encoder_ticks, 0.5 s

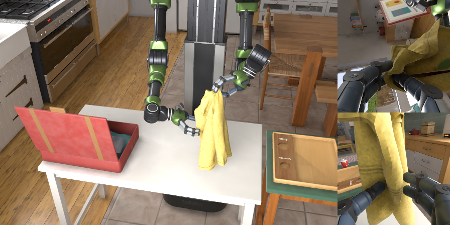R joints -8 27 49 80 -96 -9, 631 86 254, 40 90 -17, 91 -41 1, 26, tips 0 -21 146, 12 22 146, -12 21 147. L joints 12 18 114 31 -106 -57, 629 151 460, 55 -80 -24, 1 30 -95, 0, tips 0 3 145, 12 -8 147, -12 -8 147. Torso joints 767. Base. Camera 1936 265 1232, -80 -20 -56, -23 97 -1
1954,2359,2603,2963,956,1946,26,0,-21,146,12,22,146,-12,21,147,2181,2249,3346,2405,838,1401,0,0,3,145,12,-8,147,-12,-8,147,767,0,0,2048

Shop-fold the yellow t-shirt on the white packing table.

1954,2359,2603,2963,956,1946,8,0,-12,146,12,14,147,-12,10,147,2181,2249,3346,2405,838,1400,0,0,-27,124,12,16,134,-12,18,133,767,0,0,2048
